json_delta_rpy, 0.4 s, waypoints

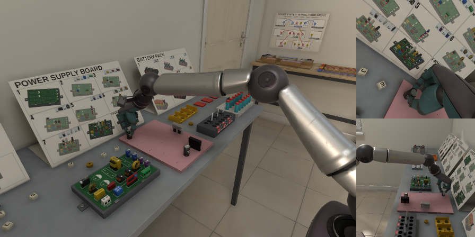R 798 86 829, 0 0 -100, 100 6 0, 8, tips 15 30 124, 15 62 125, 6 44 71, -10 40 63, -21 39 57. Base. Camera 182 515 1251, 58 -68 -45, -76 -65 2

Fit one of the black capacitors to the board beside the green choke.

{"arm": {"position": {"x": -24.7, "y": 32.4, "z": 50.7}, "grip": 0.00, "thumb": {"thumb_x": 0.9, "thumb_y": 6.1, "thumb_z": -1.5}, "index": {"index_x": 1.0, "index_y": -5.5, "index_z": -1.5}, "middle": {"middle_x": 0.1, "middle_y": 0.1, "middle_z": -4.7}, "ring": {"ring_x": 0.0, "ring_y": 0.0, "ring_z": -3.5}, "little": {"little_x": 0.8, "little_y": 0.7, "little_z": -2.8}}, "base": {"forward": 0.1, "left": 0.1, "turn_left": 0.0}}
